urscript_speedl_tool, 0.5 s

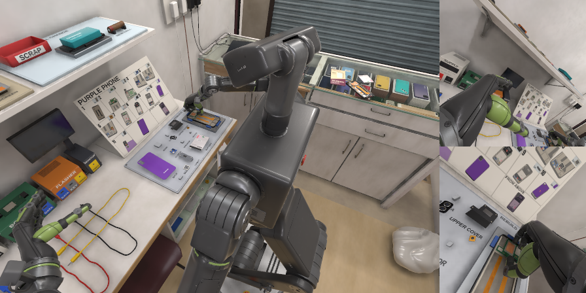R -145 752 899, -2 100 0, -89 -1 45, 19, tips 16 20 107, 18 64 108, 6 43 74, -10 40 66, -22 39 59. L -370 464 245, 19 18 97, 97 11 -21, 96, tips 15 12 123, 21 -106 124, 4 -106 125, -13 -107 122, -28 -104 102. Base. Camera 773, -1 75 66, 100 1 0

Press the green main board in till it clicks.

speedl(in_tool([-0.003, -0.002, 0.005, -0.01, -0.03, 0.02]), a=5) # right
rq_move(215) # right
set_thumb([0.000, 0.000, 0.000]) # right
set_index([0.002, -0.016, 0.001]) # right
set_middle([0.000, 0.000, 0.000]) # right
set_ring([0.000, 0.000, 0.000]) # right
set_little([0.000, 0.000, 0.000]) # right
speedl(in_tool([0.000, 0.000, 0.000, 0.00, 0.00, 0.00]), a=5) # left
rq_move(0) # left
set_thumb([0.000, 0.000, 0.000]) # left
set_index([0.000, 0.000, 0.000]) # left
set_middle([0.000, 0.000, 0.000]) # left
set_ring([0.000, 0.000, 0.000]) # left
set_little([0.000, 0.000, 0.000]) # left
set_base([0.000, 0.000, 0.000])
